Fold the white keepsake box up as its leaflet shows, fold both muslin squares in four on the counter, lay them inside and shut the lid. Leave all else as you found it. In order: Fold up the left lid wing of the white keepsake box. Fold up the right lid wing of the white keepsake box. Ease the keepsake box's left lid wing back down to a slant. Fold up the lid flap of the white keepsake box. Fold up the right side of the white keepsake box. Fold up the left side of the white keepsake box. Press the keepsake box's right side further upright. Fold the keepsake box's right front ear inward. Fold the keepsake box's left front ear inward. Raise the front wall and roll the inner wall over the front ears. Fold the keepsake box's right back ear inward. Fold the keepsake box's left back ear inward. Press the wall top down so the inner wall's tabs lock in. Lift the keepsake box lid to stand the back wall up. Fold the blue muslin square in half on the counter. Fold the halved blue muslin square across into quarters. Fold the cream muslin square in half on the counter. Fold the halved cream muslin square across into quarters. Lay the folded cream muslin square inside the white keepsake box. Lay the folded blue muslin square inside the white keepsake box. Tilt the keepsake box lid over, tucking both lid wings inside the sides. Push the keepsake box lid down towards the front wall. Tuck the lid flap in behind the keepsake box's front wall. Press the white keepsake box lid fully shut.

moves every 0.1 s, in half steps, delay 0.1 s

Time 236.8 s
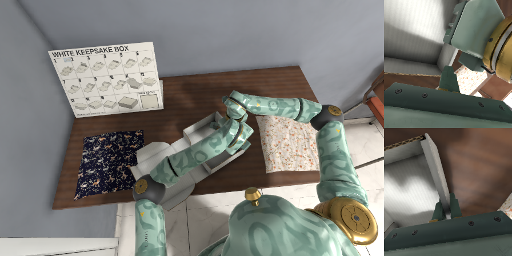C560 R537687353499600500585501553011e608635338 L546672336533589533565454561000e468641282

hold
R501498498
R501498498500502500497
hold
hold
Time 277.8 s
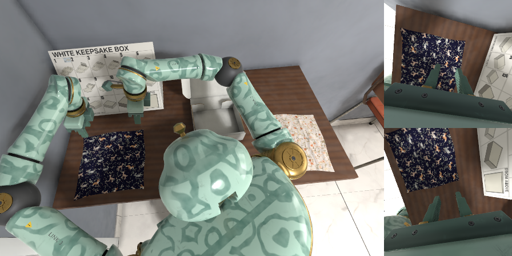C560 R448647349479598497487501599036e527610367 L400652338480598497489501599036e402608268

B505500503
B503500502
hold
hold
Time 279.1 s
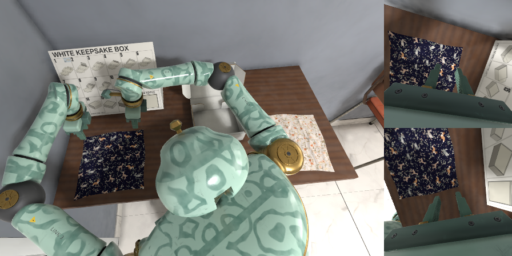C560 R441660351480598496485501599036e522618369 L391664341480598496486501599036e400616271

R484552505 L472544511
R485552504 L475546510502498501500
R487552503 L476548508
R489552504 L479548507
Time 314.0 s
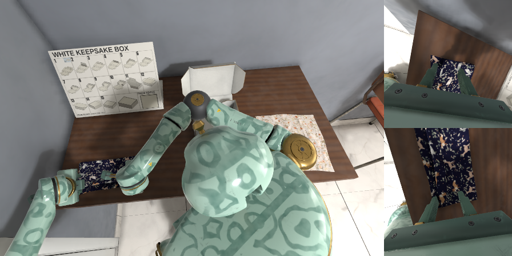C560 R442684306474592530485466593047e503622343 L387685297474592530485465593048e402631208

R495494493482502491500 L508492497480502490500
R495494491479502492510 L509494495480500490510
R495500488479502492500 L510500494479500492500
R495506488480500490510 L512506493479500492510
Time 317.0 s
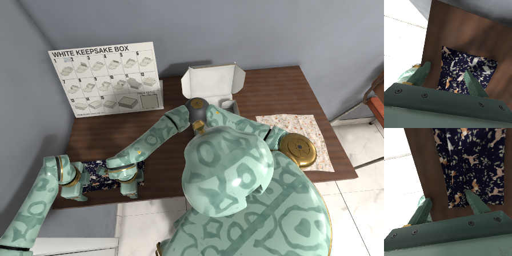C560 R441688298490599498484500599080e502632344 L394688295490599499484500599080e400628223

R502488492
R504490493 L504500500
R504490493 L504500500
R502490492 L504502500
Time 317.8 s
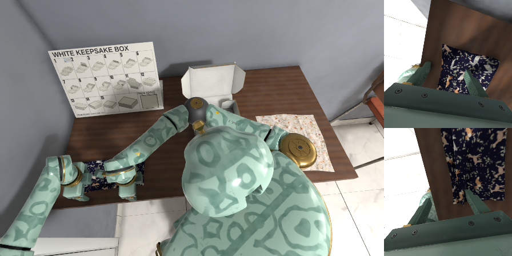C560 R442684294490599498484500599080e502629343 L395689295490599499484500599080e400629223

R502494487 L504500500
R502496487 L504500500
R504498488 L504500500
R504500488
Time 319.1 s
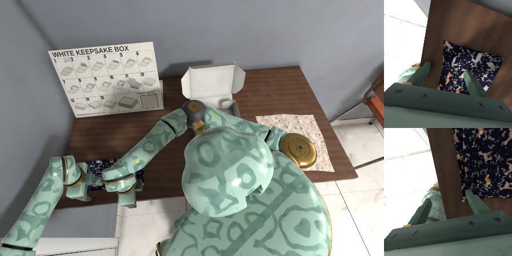C560 R443683289490599498484500599080e500629340 L397690295490599499484500599080e399629223

L503498499
L507498499
L510498498
L512500499e500492500
L514500498
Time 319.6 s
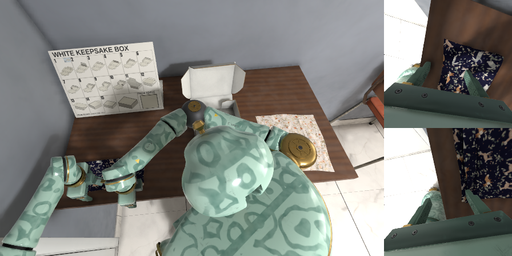C560 R443683289490599498484500599080e500629340 L398689295490599499484500599080e399629223

L514498498
L510498494
L507498490
L505498489
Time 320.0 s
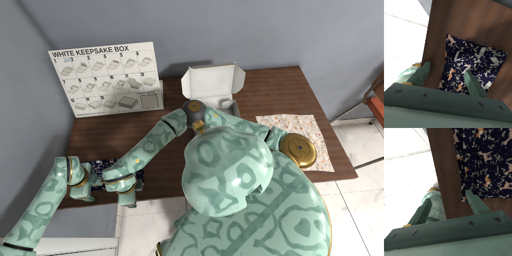C560 R443683289490599498484500599080e500629340 L400690294490599499484500599080e400628223

L505496489
L505492489
L503490490
L502488492
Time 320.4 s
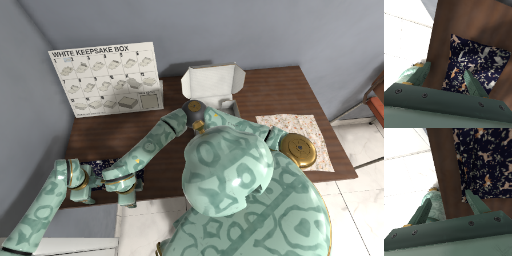C560 R443683289490599498484500599080e500629340 L401689292490599499484500599080e400628221

L502490492
L503490490
L504492488
L504492488
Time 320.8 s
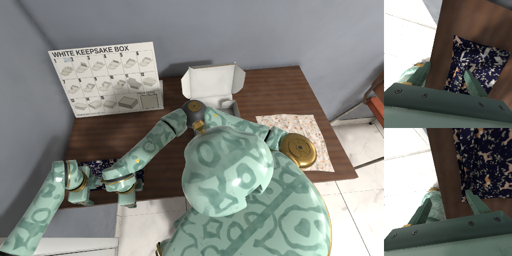C560 R443683289490599498484500599080e500629340 L401687290490599499484500599080e400627219

L503494490
L504494488
L502496487
L503496486
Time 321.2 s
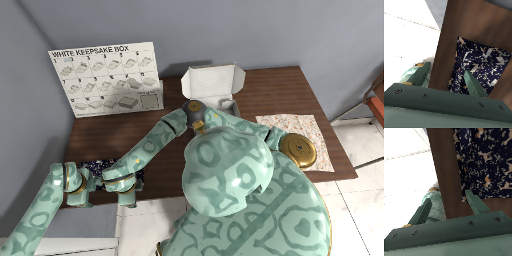C560 R443683289490599498484500599080e500629340 L402686288490599499484500599080e400627217

L503498486
R502502496 L502498487
R504504493 L502500487
R504504493 L502500487
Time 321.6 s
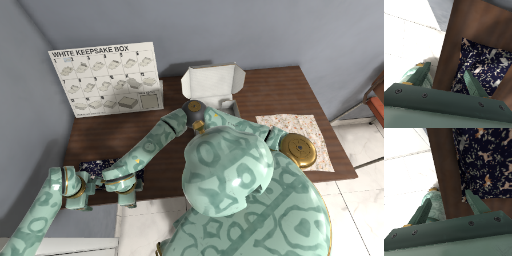C560 R443683288490599498484500599080e500629340 L402685285490599499484500599080e401627214

R503504495 L502500487
R501504494 L502500487
R501504494 L500502487
R503502495 L500502487
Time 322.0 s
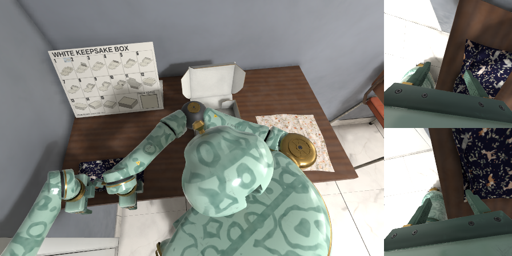C560 R443685287490599498484500599080e500630339 L402686283490599499484500599080e401627211

R503502495 L499502488
R504504493 L500502491
R502506492 L502502492
hold
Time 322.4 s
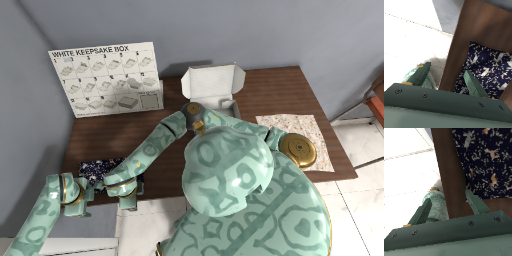C560 R444685286490599498484500599080e499630338 L402686280490599499484500599080e402628209

hold
hold
hold
R504486502e503500504 L501486503498502499500
R509470504 L502474505498506499500
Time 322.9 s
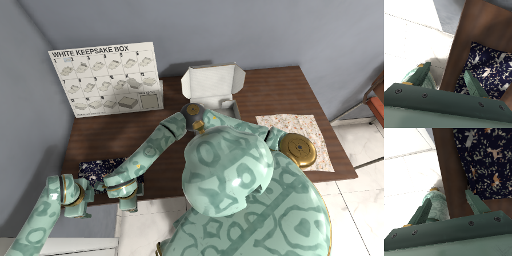C560 R444686285490599498484500599080e499631338 L402687280490599499484500599080e402628208

R517456511500498500500 L505464512500510500500
R525450517501496498496 L506464514498516499496
R532450525501496498500 L507470517498522499500
R541452529501494498497 L507480517499526497497
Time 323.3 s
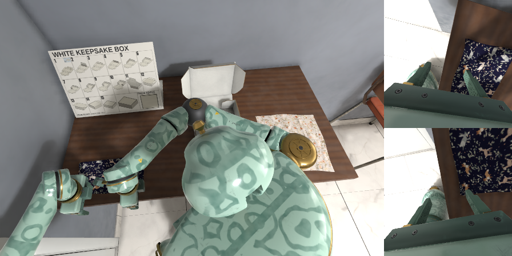C560 R447678288490599498483500598077e501626341 L403680282490600498491501600076e402625211

R543456535501492498500 L507486517499530497500
R547458536500492496500 L509488518497532496500
R548460537500494496500 L509490518497530496500
R550462538502494496495 L507490517497530496495
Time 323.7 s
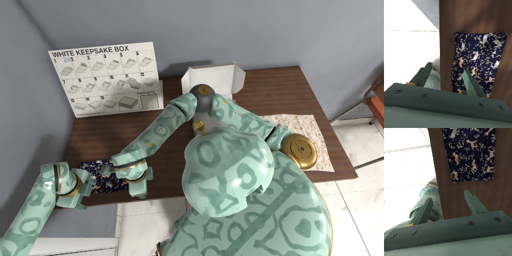C560 R455669295491600498478500598074e507620350 L404677286492600499512502599073e401623214

R549466540502492496500 L508488515499530497500
R551470541502492496496 L507490517499530497497
R553476542502492496500e542492541 L509492518499532497500
R555480543500492496497e545494540 L511494519499532497500
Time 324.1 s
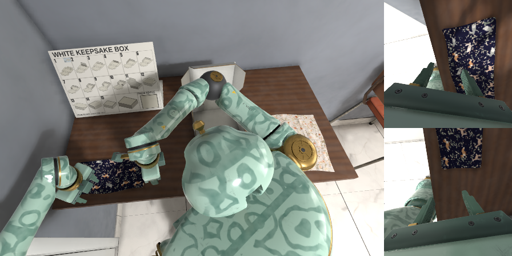C560 R466661303493600499473499596065e516615359 L406675290494600499534503594065e401622218

R556484545500492496500e549494540 L509496518499530497500
R556484545502492496497 L509498518499530497495
R557486544503492495500 L509502518499530497500
R556486545501492494496 L511502519501530498497
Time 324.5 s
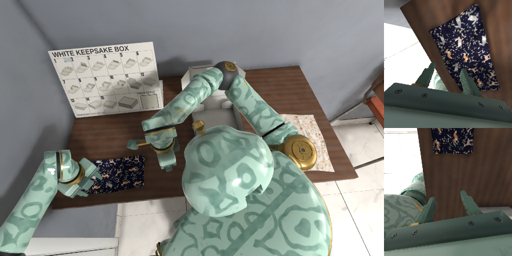C560 R477658312495600499467499594059e526614368 L407674294496600499555503584060e400621222

R556486545500492496500 L509502518501530498500
R557486546500494496497 L509500518501532498500
R556486545502492496500 L511500519499532497500
R556486545502492496497 L511502519499530497495
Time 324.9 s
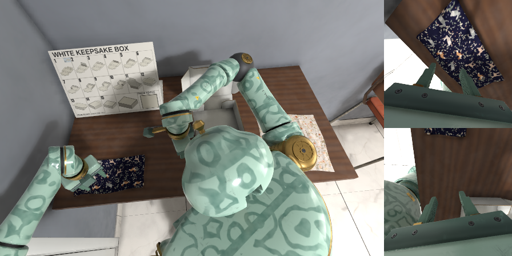C560 R489655322497600499462500593052e539612374 L409675298498600500572502569057e400620226

R556490545502492496500 L509502518500530500500e502488519
R555492547502492496500 L510502516501530498497
R552494548501490498500 L510502516501532498500
R551496550499490497496 L509504518499532497500
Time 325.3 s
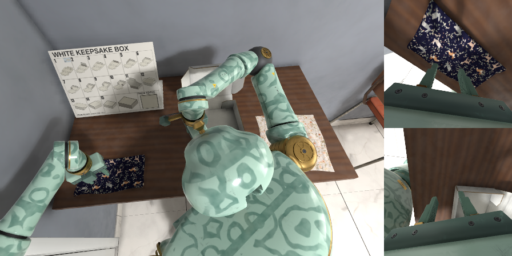C560 R500653332499600500456499590049e554610379 L411676302499600500586501551049e400619230

R550498552499490497500 L508508520498530499500
R550498552501490498500 L508512520500530500495
R549498551503488499500 L509518518500530500500
R548498548500490500497 L509520518501530498500
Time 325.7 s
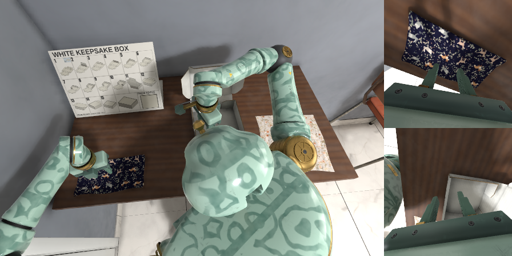C560 R511652343500600499450500586045e571611381 L413678306500600500595500530044e401619235

R540500540500492500500 L506518514501526498500
R530498530501494498500 L505512512502518501500
R515498514
L500502500500502500500
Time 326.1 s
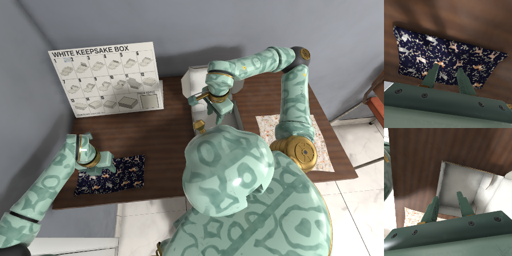C560 R519652352500600500444500583042e584612380 L414681309500600500599500512044e401620238

hold
hold
L503504499
L501510498
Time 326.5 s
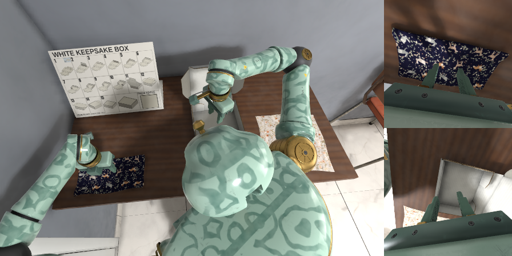C560 R520652352500600500444500583042e584612380 L414682309500600500599500511044e401620238

L501516498
L500516500
L500514500
L501514498
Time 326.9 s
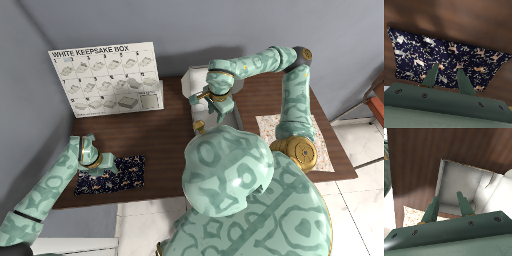C560 R520652352500600500444500583042e584612380 L414685309500600500599500511044e401622239

L501516498
L501514498
L501508498
hold
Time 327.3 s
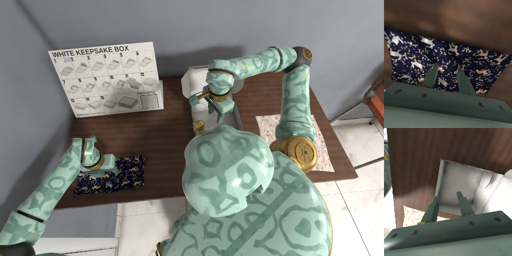C560 R520652352500600500444500583042e584612380 L414688309500600500599500511044e400623239

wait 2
L500500500
L500502500
L501504498
L501506498
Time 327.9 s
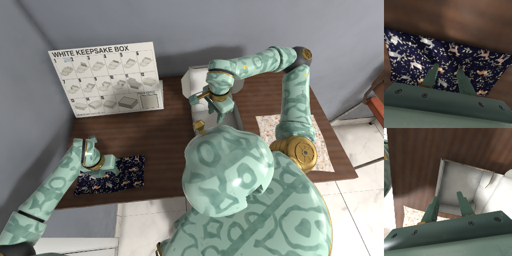C560 R520652352500600500444500583042e584612380 L414689309500600500599500511044e400624239

L501506498
L500504500
L500504500500500500497
L500504500500500500508
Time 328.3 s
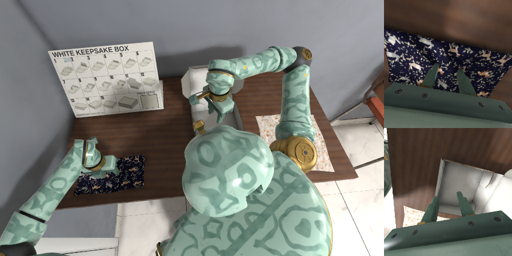C560 R520652352500600500444500583042e584612380 L414690309500600500599500511044e400624239

hold
hold
L501504498500500500496
hold
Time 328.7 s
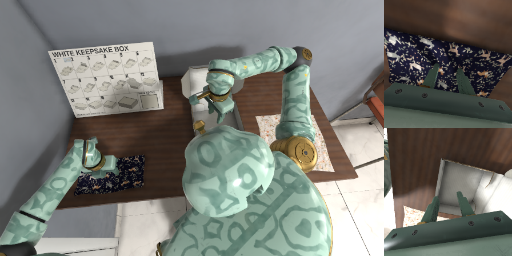C560 R520652352500600500444500583042e584612380 L414690309500600500599500511040e400624239

hold
hold
L500504500500500500495
hold
hold
